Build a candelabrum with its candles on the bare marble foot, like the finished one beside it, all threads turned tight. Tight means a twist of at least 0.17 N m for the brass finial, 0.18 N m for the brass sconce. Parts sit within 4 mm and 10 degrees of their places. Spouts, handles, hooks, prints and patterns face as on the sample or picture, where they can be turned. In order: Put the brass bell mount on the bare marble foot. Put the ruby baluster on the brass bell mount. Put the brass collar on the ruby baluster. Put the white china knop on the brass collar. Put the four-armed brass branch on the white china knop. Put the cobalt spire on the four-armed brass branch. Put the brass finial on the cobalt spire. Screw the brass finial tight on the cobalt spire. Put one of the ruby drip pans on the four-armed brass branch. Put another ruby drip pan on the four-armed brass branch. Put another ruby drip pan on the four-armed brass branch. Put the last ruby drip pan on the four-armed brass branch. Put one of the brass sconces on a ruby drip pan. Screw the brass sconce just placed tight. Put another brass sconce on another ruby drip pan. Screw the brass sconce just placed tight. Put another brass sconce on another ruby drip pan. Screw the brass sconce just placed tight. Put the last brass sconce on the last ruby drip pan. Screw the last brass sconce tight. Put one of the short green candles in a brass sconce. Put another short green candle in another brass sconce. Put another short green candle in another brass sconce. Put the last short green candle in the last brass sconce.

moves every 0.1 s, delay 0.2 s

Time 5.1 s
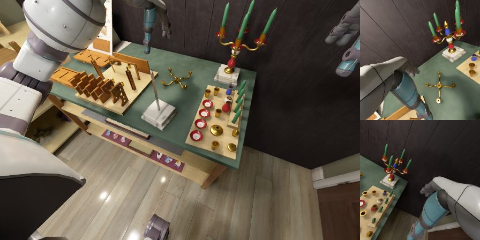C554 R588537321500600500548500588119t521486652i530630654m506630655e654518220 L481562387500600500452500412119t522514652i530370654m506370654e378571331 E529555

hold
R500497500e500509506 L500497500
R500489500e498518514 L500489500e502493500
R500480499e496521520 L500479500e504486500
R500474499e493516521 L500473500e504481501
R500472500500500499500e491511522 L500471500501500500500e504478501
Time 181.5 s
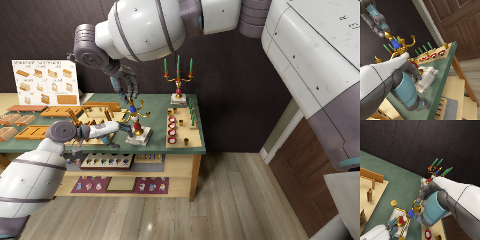C539 R444577381500600500531500595029t521533653i534583654m509583654e548496346 L429630367526593526431536437061t522483653i530401655m506401654e383623233 E476540

R536501505500490500500e546497499
R535503505500485500500e550500498
R528506504500482500500
R521508504500480500500t500498499i500502500m500502500 Lm501509500
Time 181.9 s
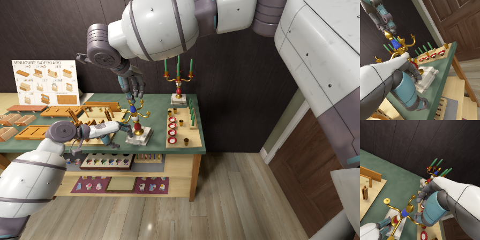C539 R453576382500600500524500597029t521533653i534583654m509583654e559495346 L429630367526593526431537437061t522483653i530401655m506401655e383623233 E476540

R516510503500480500500t500495499i500506500m500506500
R513510503500481500500t500491500i500509500m500509500
R511509503500481501500t501489500i500510500m500510500e531508496
R509509503500481501500i500508500m500508500
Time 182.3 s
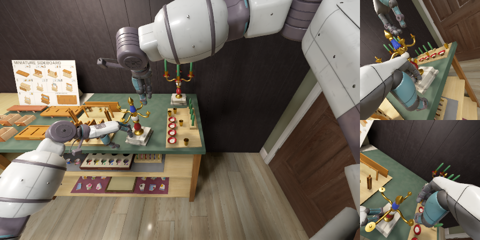C539 R463578383500600501497499600033t521531653i534585654m509585654e576498345 L429630367526593526431536437061t522483653i530401655m506401654e383623233 E476540

R509510502500481501500t500495500
R508512502500481501500
R508512503500481501500
R508513503500481501500e524511495
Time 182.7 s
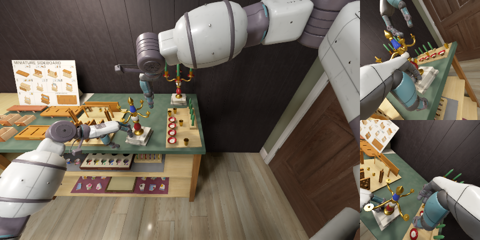C539 R467582383499600501471499596054t521521653i534596654m509596654e588502344 L429630368526593526431536437061t522483653i530401655m506401654e383623234 E476540

R508515503500481500500
R508516503500480500500
R508519503500480501500
R509522503500481501500
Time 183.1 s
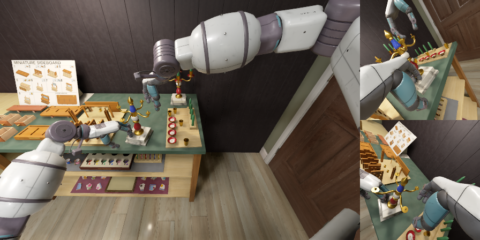C539 R471586383499600502446498584056t521520653i534596654m509596654e598507342 L429630367526593526431536437061t522483653i530401655m506401654e383623233 E476540

R509528503500481501500e514517498
R510535502500481500500e511517499 Lm500509501
R514542503500482500500e514519498
R520547503500484500500e516522497
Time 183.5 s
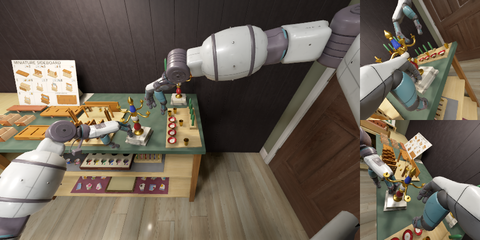C539 R474594383498600502425497566056t521520653i534596654m509596654e605514341 L429630367526593526431536437061t522483653i530401655m506401654e383623233 E476540

R527547504499489501500e521523494
R531543504499494501500e522521492
R526537503
R516530502
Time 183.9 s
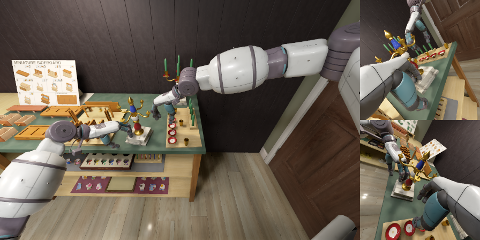C539 R482611384497600502412497548056t521520653i534596654m509596654e611522340 L429630367526593526431536437061t522483653i530401655m506401654e383623233 E476540

R506519502
hold
hold
hold
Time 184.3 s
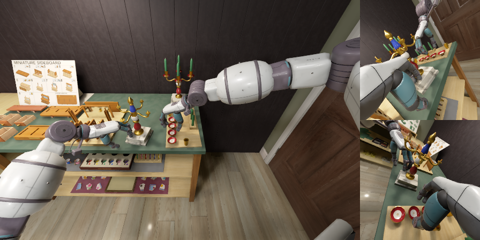C539 R490623384497600501411496546056t521520653i534596654m509596654e616528338 L429630367526593526431536437061t522483653i530401655m506401654e383623233 E476540

hold
R500513502
R500523502
R500528502e495509504
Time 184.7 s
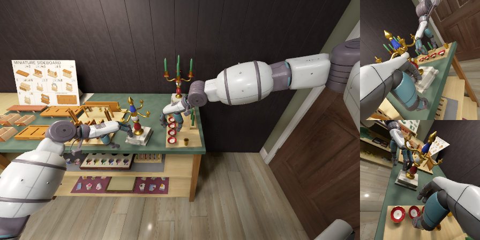C539 R490623384497600501412497546056t521520653i534596654m509596654e616528338 L429630367526593526431536437061t522483653i530401655m506401655e383623234 E476540

R499523503e494507504
R499514502e497503502 Lm500509500
hold
hold
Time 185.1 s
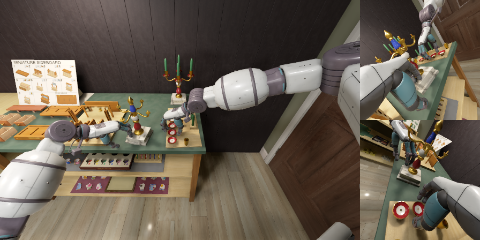C539 R490632384497600501411497546056t521520653i534596654m509596654e614531339 L429630367526593526431536437061t522483653i530401655m506401654e383623233 E476540

Rt500503500i500499500m500499500
Rt500506500i500495500m500495500
Rt500506500i500492500m500492500
Ri500491500m500495500
